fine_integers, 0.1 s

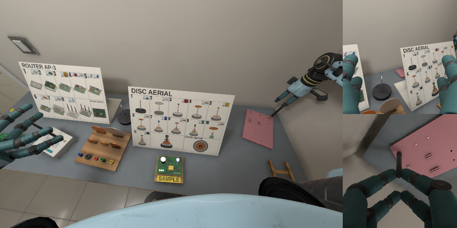R 451 -620 985, 8 4 -100, -44 90 0, 3, tips 18 -11 131, 19 9 131, -19 7 131, -19 -5 131. L 339 300 1181, 71 -70 -7, -70 -71 7, 112, tips 19 66 131, 19 -66 131, -19 -66 131, -19 66 131. Base. Camera 124 -12 1457, 57 -8 -81, -14 -99 0
45119,-61983,98502,-6914,29802,289,346,1847,-1112,13077,1857,854,13135,-1857,749,13063,-1857,-542,13054,33927,30048,118110,18386,-6875,16619,11170,1858,6609,13105,1857,-6612,13102,-1857,-6612,13102,-1857,6612,13102,0,0,0

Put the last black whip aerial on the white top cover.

43712,-59230,101381,-9514,29188,468,0,1856,-749,12939,1857,252,12897,-1857,364,12926,-1857,-216,12909,33915,30061,118110,18372,-6863,16625,11170,1858,6612,13103,1857,-6616,13100,-1857,-6616,13100,-1857,6616,13100,2,-7,1
